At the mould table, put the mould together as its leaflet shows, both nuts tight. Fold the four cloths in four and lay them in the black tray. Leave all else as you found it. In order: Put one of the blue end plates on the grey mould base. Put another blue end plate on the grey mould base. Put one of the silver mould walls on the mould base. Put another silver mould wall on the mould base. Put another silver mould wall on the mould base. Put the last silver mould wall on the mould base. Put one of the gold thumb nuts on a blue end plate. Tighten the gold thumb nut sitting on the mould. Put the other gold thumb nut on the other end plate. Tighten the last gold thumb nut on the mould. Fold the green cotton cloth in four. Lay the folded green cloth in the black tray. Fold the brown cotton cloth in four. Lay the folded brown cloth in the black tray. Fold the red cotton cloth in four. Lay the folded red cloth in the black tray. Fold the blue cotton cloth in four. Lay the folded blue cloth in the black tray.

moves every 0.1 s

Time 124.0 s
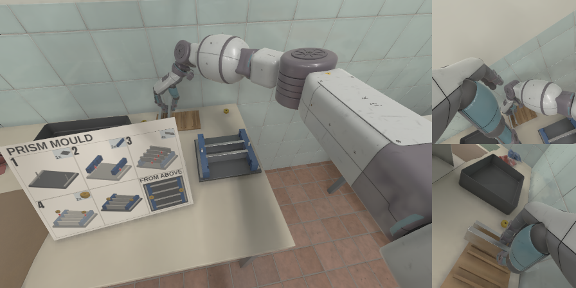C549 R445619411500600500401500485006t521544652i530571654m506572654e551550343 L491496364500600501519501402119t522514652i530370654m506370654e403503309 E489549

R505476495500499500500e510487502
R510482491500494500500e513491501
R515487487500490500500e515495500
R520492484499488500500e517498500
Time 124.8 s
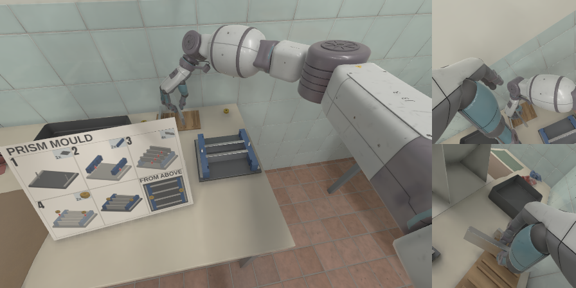C549 R458613400499600501408500460006t521544652i530571654m506572654e565546343 L491496364500600501519501402119t522514652i530370654m506370654e403503308 E489549

R522497481499487499500e517500498
R523496481499487499500e518500497
R522495481499487500500e518499497
R522496481499487500500e517499497
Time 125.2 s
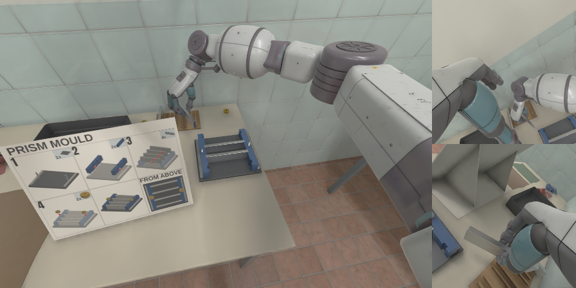C549 R467612392499600501417500444006t521544652i530571654m506572654e573546342 L491496364500600501519501402119t522514652i530370654m506370654e403503308 E489549

R522496481499487500500e516499497
R522496481499487499500e515499497
R522496481499487499500e515498497
R522497481499487500500e516498497
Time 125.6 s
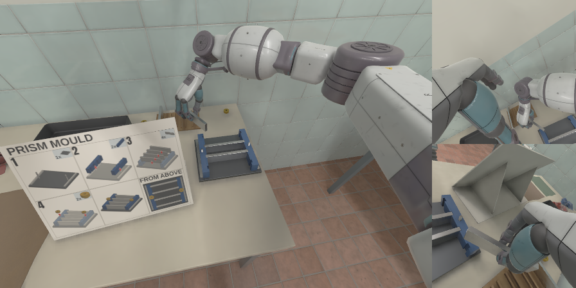C549 R476611385500600500428500430006t521544652i530571654m506572654e580546341 L491496364500600501519501402119t522514652i530370654m506370654e403503308 E489549

R522496481499487500500
R522496480499487499500
R520497479499487499500
R519498479499488500500
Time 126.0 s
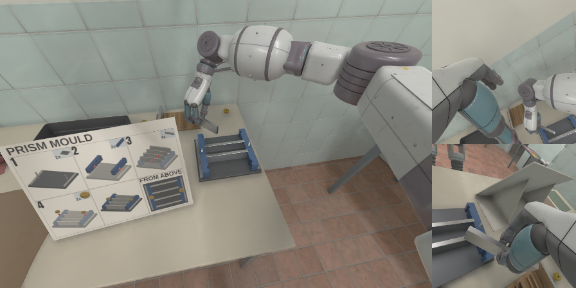C549 R484610377500600500442500419006t522544652i530571654m506572654e586546339 L491496364500600501519501402119t522514652i530370654m506370654e403503308 E489549

R517499478499487500500e513498496
R517499478499487500500e511497497
R515499477499487499500e511498496
R516500477499488499500e510500497
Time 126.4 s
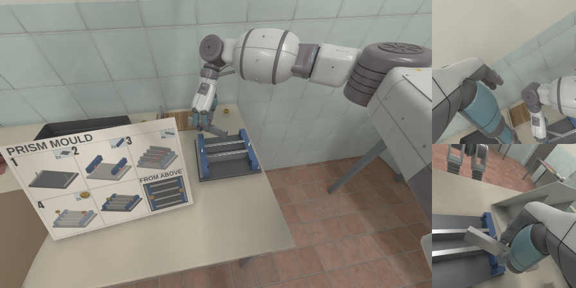C549 R491611368500600500457500410006t521544652i530571654m506572654e592545338 L491496364500600501519501402119t522514652i530370654m506370654e403503308 E489549

R515499477499487500500e510499497
R516499477498487500500e509499497
R515499477498487500500e510499496
R516499477499488499500e510499496
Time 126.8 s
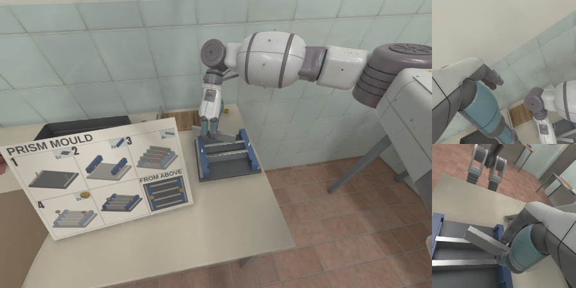C549 R497611359499600499473499404006t521544652i530571654m506572654e597545336 L491496364500600501519501402119t522514652i530370654m506370654e403503308 E489549

R515499477499488499500e508500497
R515499477499487499500e508499497
R515499478499487500500e508499497
R515499478499487500500e510499496
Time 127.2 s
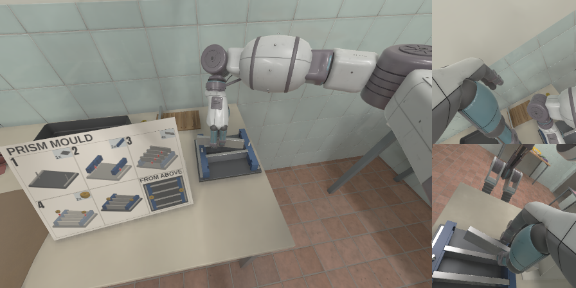C549 R503611350500600498491498400006t521544652i530571654m506572654e601545334 L491496364500600501519501402119t522514652i530370654m506370654e403503308 E489549

R516499478499488500500e510499496
R516499477499488500500e509499496
R515500478499488500500e508499496
R512503481499489499500e504500498
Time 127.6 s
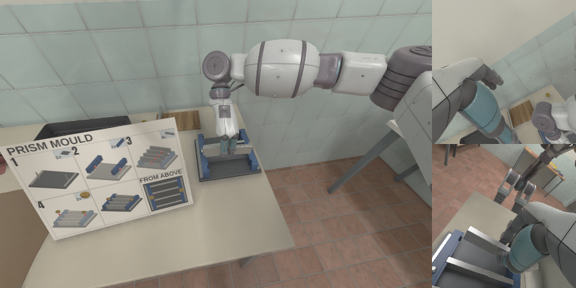C549 R509612342500600498508498400006t521544652i530571654m506572654e605545332 L491496364500600501519501402119t522514652i530370654m506370654e403503309 E489549

R509506486499491499500e502503499
R506509491e502505499
R504509495500498500500e501504499
R502509497e501504499
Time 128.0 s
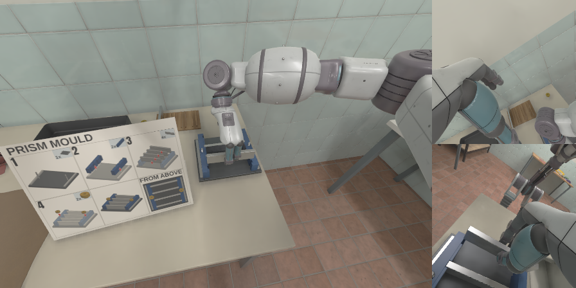C549 R512616338501600497514497401006t521544652i530571654m506572654e606547331 L491496364500600501519501402119t522514652i530370654m506370654e403503308 E489549

R500508499e499504500
R500505500e498502501
hold
hold
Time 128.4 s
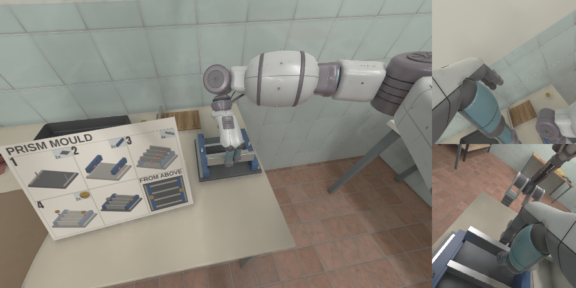C549 R512619338501600497514497401006t521544652i530571654m506572654e606548331 L491496363500600501519501402119t522514652i530370654m506370654e404503308 E489549

R500497500500500500500
hold
R500498499
R499500499501499501500
R499501498
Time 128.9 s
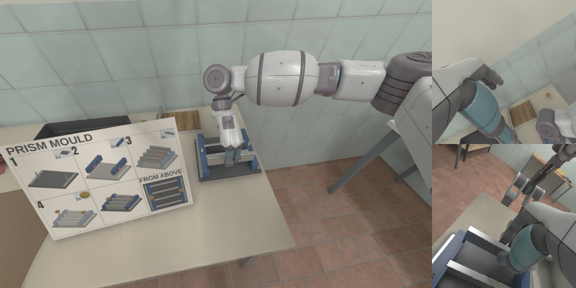C549 R512619338500600498515498401006t521544652i530571654m506572654e606548331 L491496363500600501519501402119t522514652i530370654m506370654e403503308 E489549

R499502498501499501500
R500501498501499501500
R500501499
R500500499501499500500
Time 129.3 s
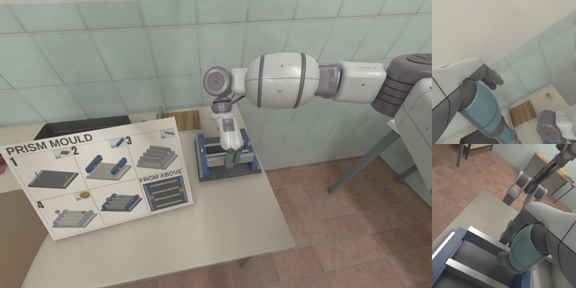C549 R511620337499600499516499401006t521544652i530571654m506572654e607549331 L491496363500600501519501402119t522514652i530370654m506370654e404503308 E489549

R500499500501500500500
hold
hold
hold
R500499499
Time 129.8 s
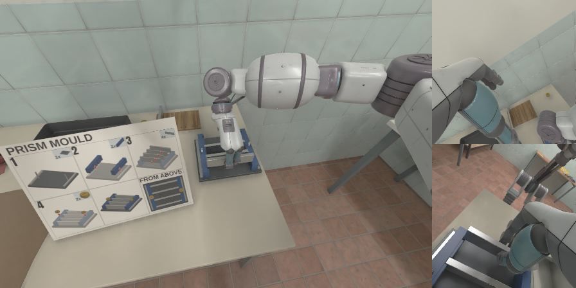C549 R511620338499600500516500401006t521544652i530571654m506572654e607549331 L491496363500600501519501402119t522514652i530370654m506370654e403503308 E489549

hold
R500500499500499501500
R500500500
R501501500500500502500
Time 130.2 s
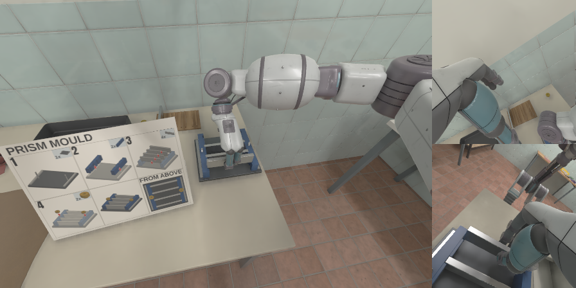C549 R511621337498600500517500401006t521544652i530571654m506572654e607549331 L491496363500600501519501402119t522514652i530370654m506370654e404503308 E489549

R501501500
R502500500
R502498500
R502498500
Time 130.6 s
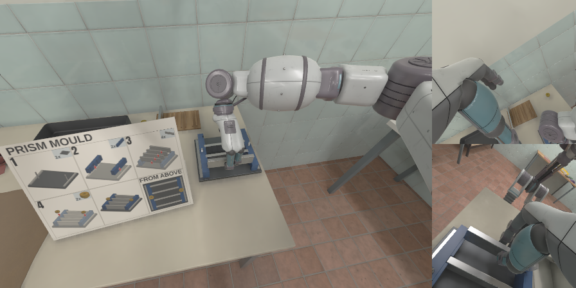C549 R512622338497600500516500401006t521544652i530571654m506572654e608550330 L491496363500600501519501402119t522514652i530370654m506370654e403503308 E489549

hold
R500500499501500498500
R499501500501500497500
R499503500501500497500
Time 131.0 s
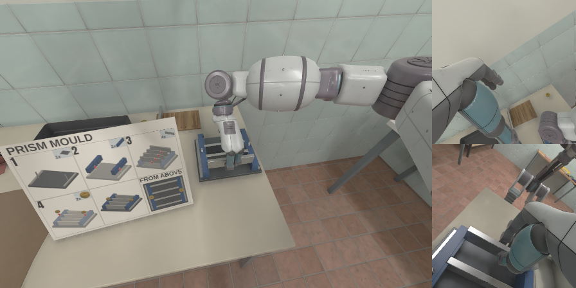C549 R512623338499600500516501401006t521544652i530571654m506572654e607550331 L491496363500600501519501402119t522514652i530370654m506370654e404503309 E489549

R499503500500500497500
R499502499
hold
hold
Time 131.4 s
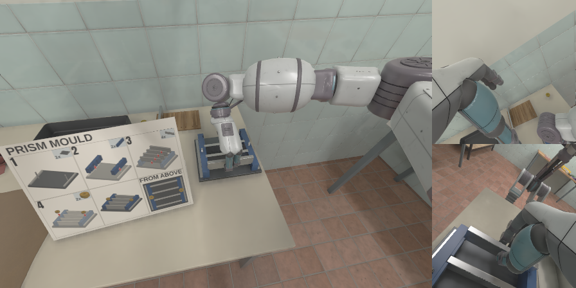C549 R512624337501600500516500401006t521544652i530571654m506571654e606550331 L491496363500600501519501402119t522514652i530370654m506370654e404503308 E489549

hold
R500499500
R500501500
R500504500
R500506500e500500500
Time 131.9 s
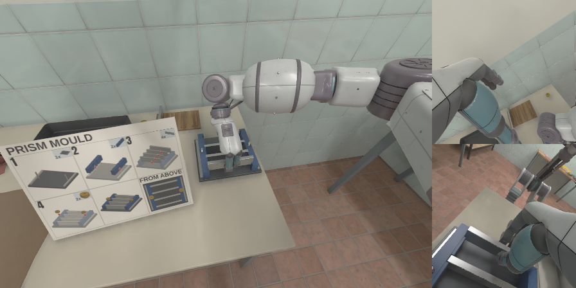C549 R512625338501600500516500401006t521544652i530571654m506572654e606551332 L491496363500600501519501402119t522514652i530370654m506370654e404503308 E489549

R500506500
R500506500
R500506499
R500506499
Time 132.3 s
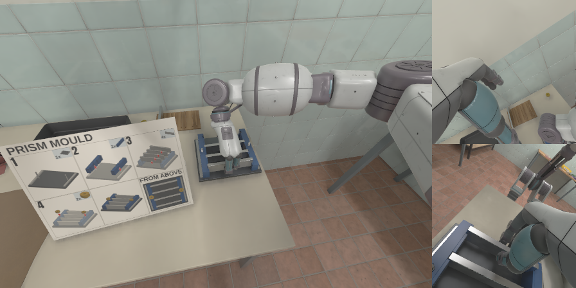C549 R512629338501600500516500401006t521544652i530571654m506572654e605552332 L491496364500600501519501402119t522514652i530370654m506370654e403503309 E489549

R500505500
R500504500
R500503500
R500501499t503522492i499482493m500492497
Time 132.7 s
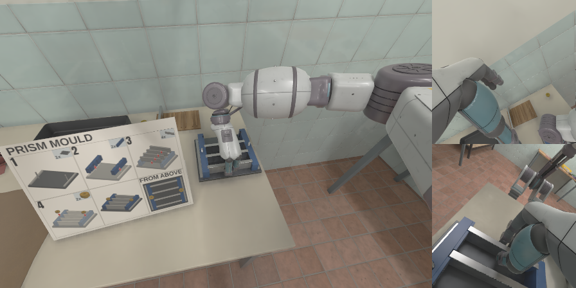C549 R512631338501600500516500401006t521544652i530571654m506571654e605554331 L491496364500600501519501402119t522514652i530370654m506370654e403503308 E489549

R500500499
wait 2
R500500500t502517494i500487494m501494497
Rt501506498i500495498m500498499
Rt500499500i500501500m500501500
hold
Rt500499500i500501500m500501500
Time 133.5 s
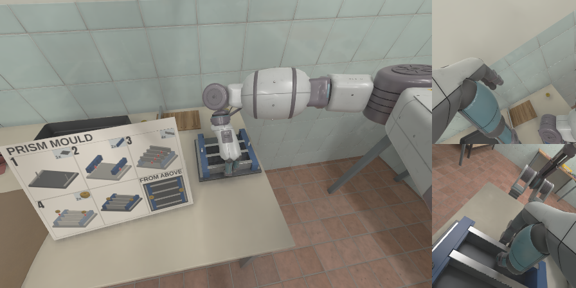C549 R512632338501600500516500401011t521542653i530573655m505573655e605554332 L491496364500600501519501402119t522514652i530370654m506370654e403503309 E489549

Rm500501500
Rt500497500i500503500m500503500
Rt500493500i500508500m500508500
Rm500507500
Rt500496501i500505500m500504500
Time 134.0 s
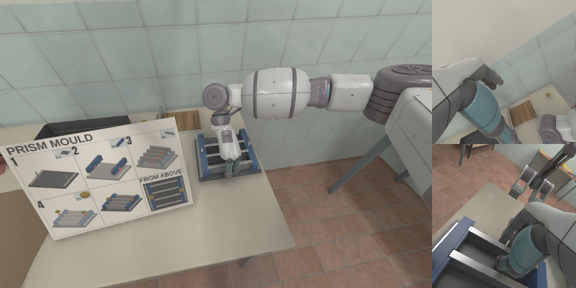C549 R512632338501600500516500401024t521536653i530580655m505580655e605554332 L491496364500600501519501402119t522514652i530370654m506370654e403503309 E489549

hold
hold
Rt500501500
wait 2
R500491500
R500480500e503488500
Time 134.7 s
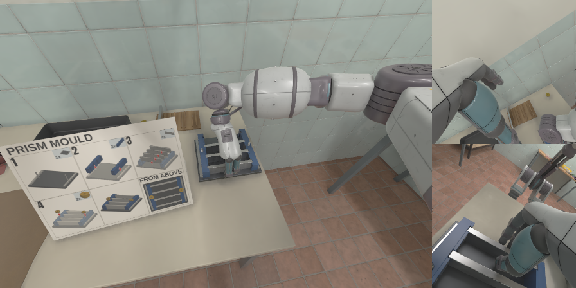C549 R512630338501600500516500401024t521536653i530580655m505580655e605554332 L491496364500600501519501402119t522514652i530370654m506370654e403503308 E489549

R500469501e504482500
R498466502e502482501
R492472507500505500500e498488502
R485480515500510500500e493492504
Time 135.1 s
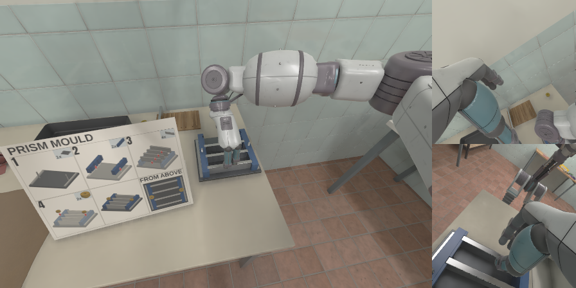C549 R510618340501600501512501401024t521536653i530580655m505580655e605548332 L491496364500600501519501402119t522514652i530370654m506370654e403504309 E489549

R479489522500514500500e488497506
R475496525500516500500e484500507
R472498526500517501500e483502507
R472497526500518501500e484501506
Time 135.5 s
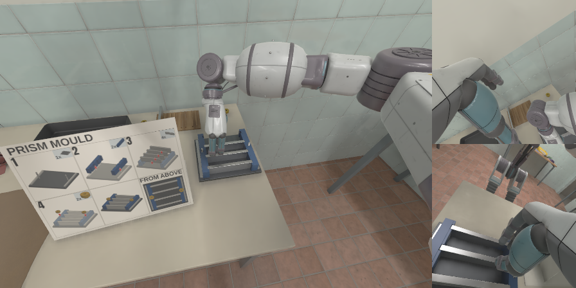C549 R500616349501600500490500400024t521536653i530580655m505580655e599547335 L491496364500600501519501402119t522514652i530370654m506370654e403503308 E489549

R472498525500518501500e484502506
R473499526501518501500e484501506
R473499526501517501500
R473499527501517501500
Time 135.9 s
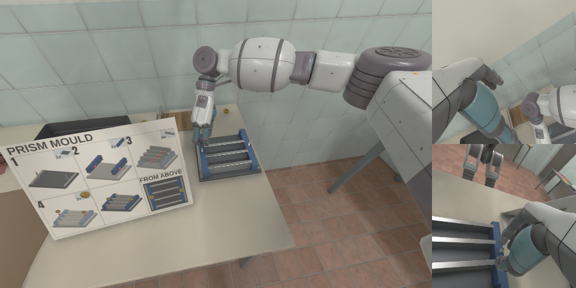C549 R489615360501600499466500406024t521536653i530580655m505580655e592547337 L491496364500600501519501402119t522514652i530370654m506370654e403503309 E489549

R473498527501517501500
R473499527501518501500e483500505
R472499526501518501500e483498505
R472499526501518501500
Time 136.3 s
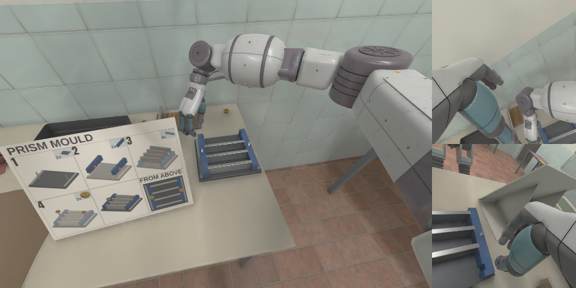C549 R478614370500600499444500417024t521536653i530580655m505580655e585548340 L491496364500600501519501402119t522514652i530370654m506370654e403503309 E489549

R470501526501517501500
R468502528501517500500
R466504528501518500500e474501505
R465505529501518500500e473500504
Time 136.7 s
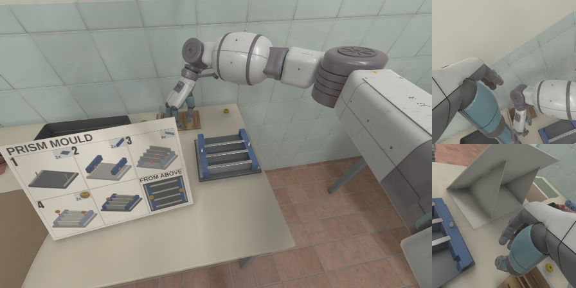C549 R465615381501600499426500433024t521536653i530580655m505580655e575549342 L491496364500600501519501402119t522514652i530370654m506370654e404503309 E489549

R465505529502518501500e473500504
R465505529502517501500e471502503
R466505529502517501500e471502502
R465506529501518500500e468502501
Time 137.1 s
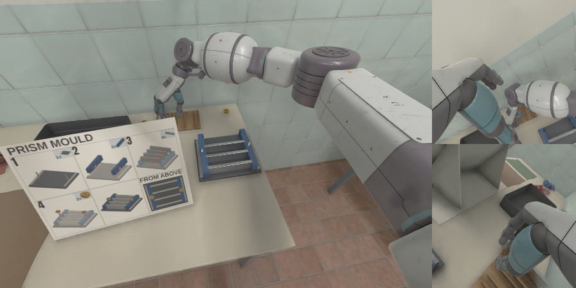C549 R451617393500600499412500452024t521536653i530580655m505580655e562549343 L491496364500600501519501402119t522514652i530370654m506370654e403503309 E489549

R465506528501518500500e467502501
R464506528501518501500e466502500
R465505529502518501500
R467507527502517500500
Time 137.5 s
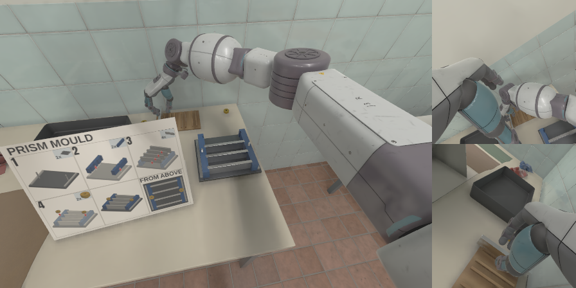C549 R437619405500600498403500476024t521536653i530580655m505580655e547550343 L491496364500600501519501402119t522514652i530370654m506370654e403503309 E489549

R475514520502512500500
R484521513502508500500
R493526507
R498527503e494513498
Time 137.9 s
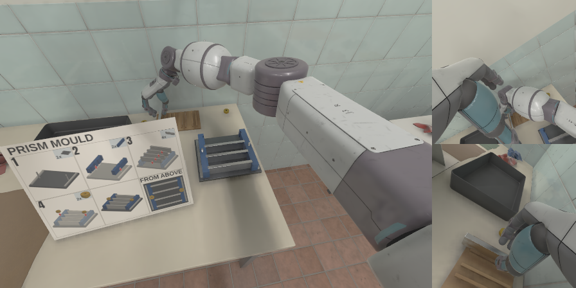C549 R431627409500600499401500485024t521536653i530580655m505580655e537554342 L491496364500600501519501402119t522514652i530370654m506370654e403503309 E489549

R500524500e497511498
R500518500e498508498
R500510500
hold
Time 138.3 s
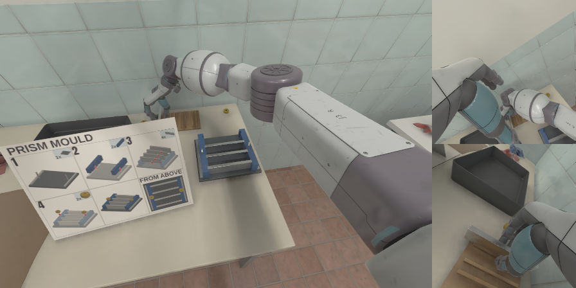C549 R431634409500600500401500485024t521536653i530580655m505580655e536558341 L491496364500600501519501402119t522514652i530370654m506370654e403503309 E489549

hold
hold
hold
Rt500504500i500497500m500496500
Rt500505500i500495500m500494500
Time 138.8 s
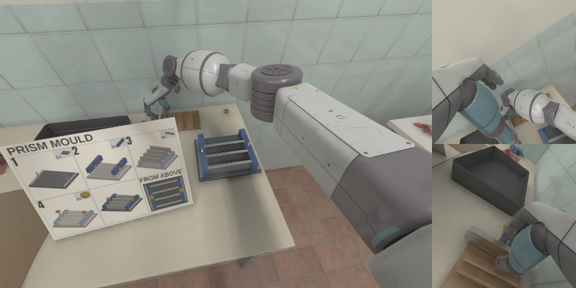C549 R431634409500600500401500485021t521538653i530579655m505578655e536558341 L491496364500600501519501402119t522514652i530370654m506370654e403503309 E489549

Rt500505500i500495500
Rt500505500i500495500m500494500
Rt500504500i500495500m500494500
Rt500504500i500495500m500497500
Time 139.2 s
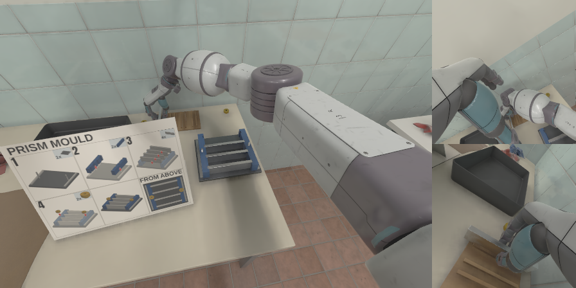C549 R431633409500600500401500485010t521543654i530573655m505573656e536558341 L491496364500600501519501402119t522514652i530370654m506370654e403503309 E489549

Rt500500499i500494500m500500499
Rt501506498i500497499m501496498
Rt502516495i500491496m501493497
Rt503525491i499485493m501490496
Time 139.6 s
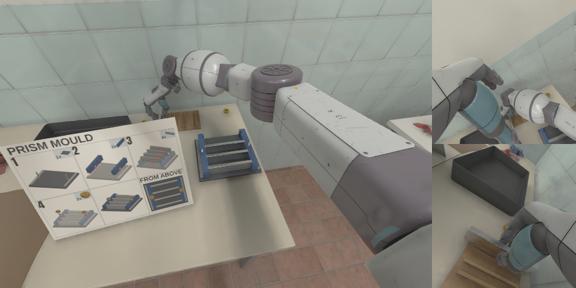C549 R431634409500600500401500485007t522544653i530572655m506572655e536558341 L491496364500600501519501402119t522514652i530370654m506370654e403503309 E489549

Rt503526490i499484493m500490496
hold
hold
Rm501490496
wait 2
R500494500
R500487500
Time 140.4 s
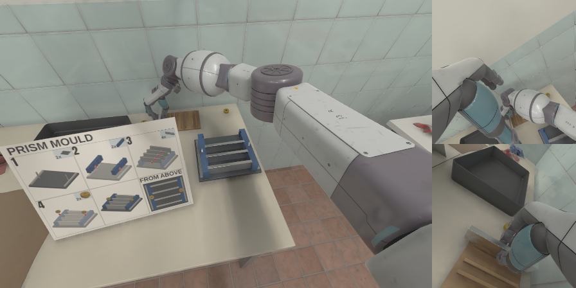C549 R431633409500600500401500485006t521545653i530571654m506572655e536558341 L491496364500600501519501402119t522514652i530370654m506370654e403503309 E489549

R500478500
R500473500
R500468499
R500467499e505481503
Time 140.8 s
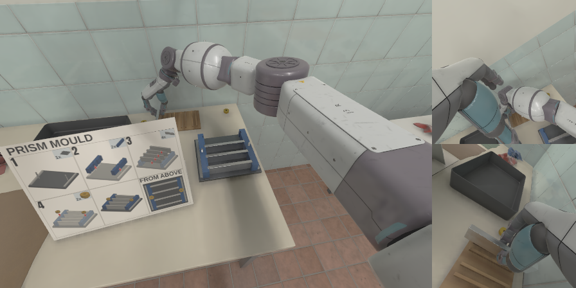C549 R431624409500600500401500485006t522545653i530572654m506571655e538554342 L491496364500600501519501402119t522514652i530370654m506370654e403503308 E489549

R502470499e507482503
R506476498499499500500e509486502
R512482496499495500500e511492502
R517487495500490500500e511496502
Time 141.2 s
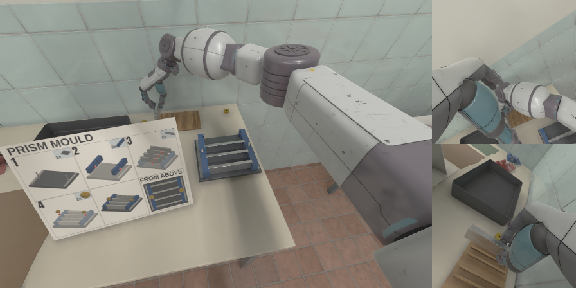C549 R434615409500600500401500483006t522545653i530572654m506571655e542548343 L491496364500600501519501402119t522514652i530370654m506370654e404503308 E489549

R521492494500487500500e512499501
R523494494500487500500e513499501
R524495493499487500500e513500500
R524495492499487500500e513500500
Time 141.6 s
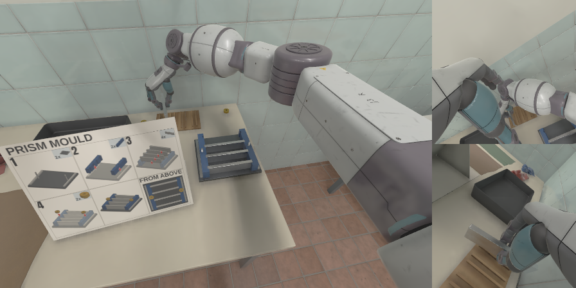C549 R442613406500600501406500466006t522545653i530572654m506571655e547548343 L491496363500600501519501402119t522514652i530370654m506370654e404503308 E489549

R524495492499487500500e512500500
R524496492499487500500e512499500
R524496493499488500500e512499500
R525496493499488499500e511499500
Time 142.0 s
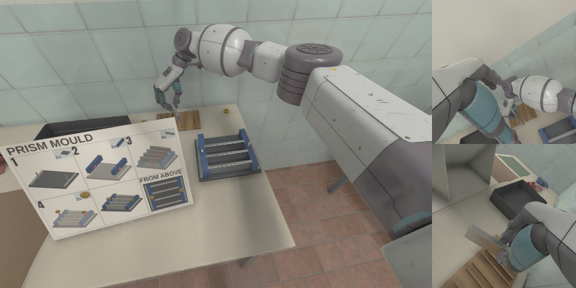C549 R452612403499600500413500450006t522545653i530572654m506571655e553548343 L491496364500600501519501402119t522514652i530370654m506370654e403503308 E489549

R524495492500487499500e511499500
R524496492500487500500e511499501
R524497493499487500500e510499500
R524496493499487499500e508498500
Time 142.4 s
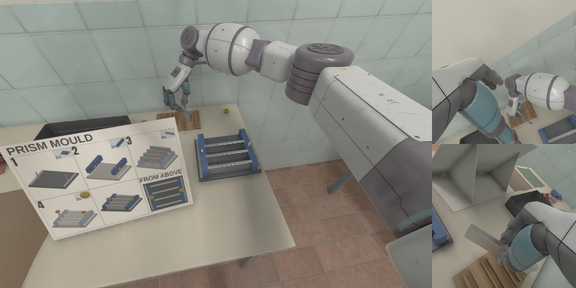C549 R461611400499600500424500435006t522545653i530572654m506571655e558548343 L491496364500600501519501402119t522514652i530370654m506370654e403503308 E489549

R524496493499487499500e509497499
R523496492500487500500e512497499
R523497492499488500500e511498499
R523496491499488499500e511498499
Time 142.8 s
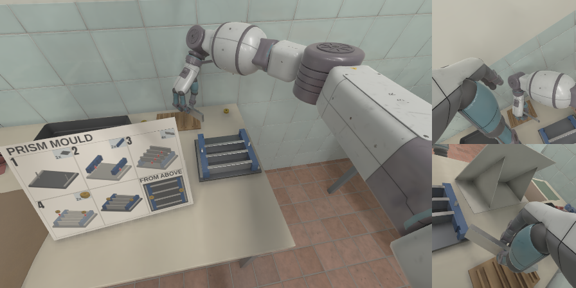C549 R471611397499600500436500423006t522545653i530572654m506571655e563547343 L491496364500600501519501402119t522514652i530370654m506370654e403503308 E489549

R521497491499487499500e508498499
R519498490499487499500e509499498
R518499489499487500500e509499499
R518499489499487500500e509498499
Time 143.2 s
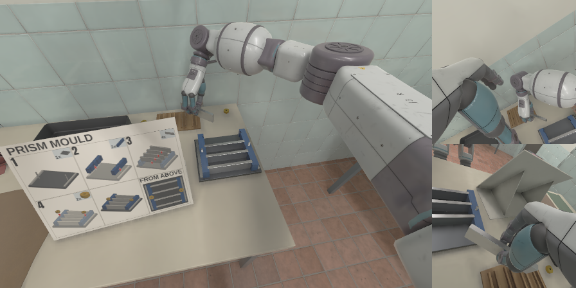C549 R479610394499600500451499413006t522545653i530572654m506571655e568547343 L491496364500600501519501402119t522514652i530370654m506370654e403503308 E489549

R517499488499487500500
R517498489499488499500
R518498488499488499500t502524491i500483493
R518499488499487500500
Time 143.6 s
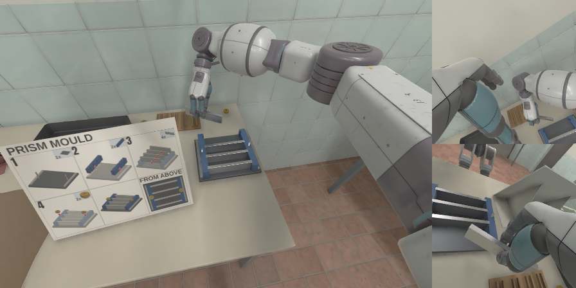C549 R486611389500600499467499406006t522545653i530572654m506571655e572547342 L491496364500600501519501402119t522514652i530370654m506370654e403503308 E489549

R517499489499487500500
R517499489499488500500
R517498489499488499500e510495498
R518499488499487499500e510495498
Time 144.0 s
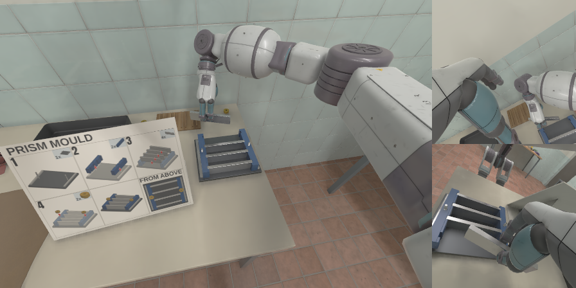C549 R493611384499600498484498401006t522545653i531571654m506572655e576547341 L491496364500600501519501402119t522514652i530370654m506370654e403503308 E489549

R518498488499487500500e511496498
R517499488499487500500e511498498
R517499489500488500500e511498498
R516500490500488499500e510497498
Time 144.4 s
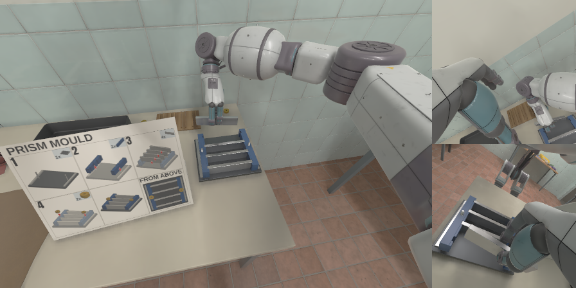C549 R500612380500600498502498400006t522545653i531571654m506572655e581546341 L491496364500600501519501402119t522514652i530370654m506370654e403503309 E489549

R514502491499489500500e508495498
R510506492499491500500e503495500
R507508495499495499500e501494500
R505510497500498499500e501495500
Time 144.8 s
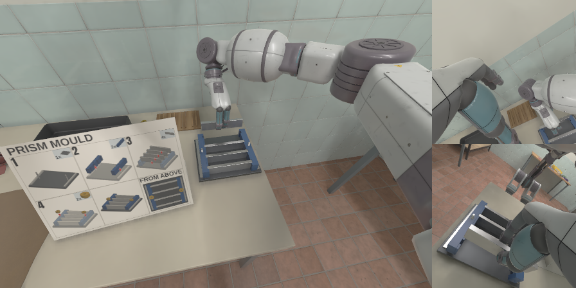C549 R505614377500600497514497401006t522545653i531571654m506572655e584544340 L491496364500600501519501402119t522514652i530370654m506370654e403503309 E489549

R502510499e500499500
R501507500e500501500
Re499502500
R500500499
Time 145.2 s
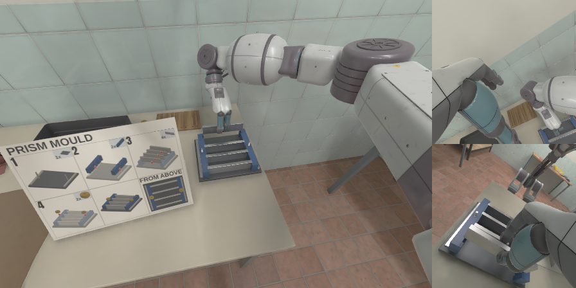C549 R506619377500600497514497401006t522545653i531571654m506572655e583545340 L491496364500600501519501402119t522514652i530370654m506370654e403503308 E489549

hold
hold
R500498500
R500498500
R500500500500499501500
